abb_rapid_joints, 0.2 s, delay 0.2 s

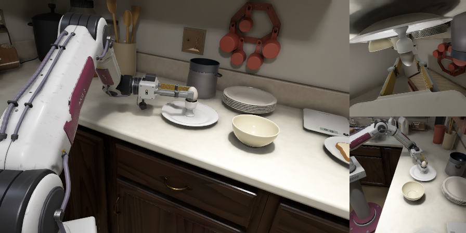R joints 20 59 74 92 -89 134, 516 -469 99, -35 -94 -3, 94 -35 0, 42. Camera -266 -109 413, 83 -34 -44, -33 -94 9
MoveAbsJ [19.5,59.0,74.4,91.8,-89.3,133.5], vmax, fine, tool0;
g_MoveTo 41.7;

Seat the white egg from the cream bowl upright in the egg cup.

MoveAbsJ [19.5,60.3,74.1,91.8,-89.2,134.5], vmax, fine, tool0;
g_MoveTo 38.0;
